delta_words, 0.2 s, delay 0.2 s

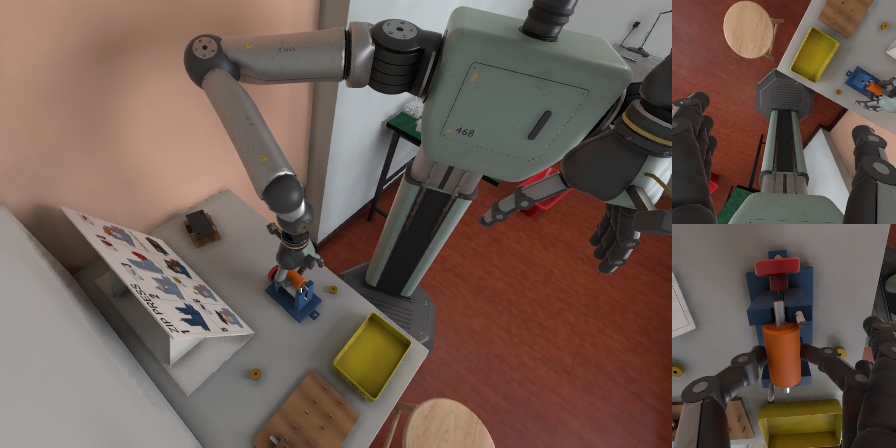R -18 711 423, 1 100 -1, 65 0 76, 25, tips 0 -23 144, 23 78 145, 0 20 146, -23 78 145. L 318 285 259, 0 100 0, -96 0 28, 126, tips 0 76 145, 23 -74 147, 0 -74 147, -23 -74 147. Base. Camera 1560, 10 75 65, 99 -13 0

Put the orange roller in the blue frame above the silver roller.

R down 21 tipaway 0 close 14t500519493i500500500m500471487r500500500 L right 0 B500500500
